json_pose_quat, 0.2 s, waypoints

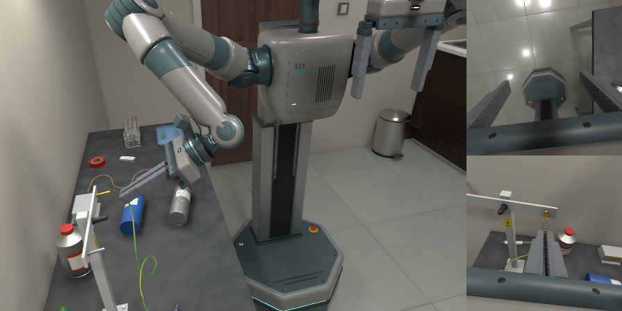R 505 -619 289, 0 -88 -47, -100 0 0, 5. L 581 -77 499, 0 0 -100, 0 -100 0, 128. Camera 1137 -535 730, -84 21 -51, 25 97 -2
{"right": {"position": [0.505, -0.619, 0.289], "rotation": [0.366, 0.606, -0.606, 0.362], "gripper": 0.005}, "left": {"position": [0.581, -0.077, 0.499], "rotation": [0.001, -1.000, 0.000, 0.001], "gripper": 0.128}}

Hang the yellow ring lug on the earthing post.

{"right": {"position": [0.505, -0.626, 0.290], "gripper": 0.000}, "left": {"rotation": [0.000, -1.000, 0.000, 0.000]}}
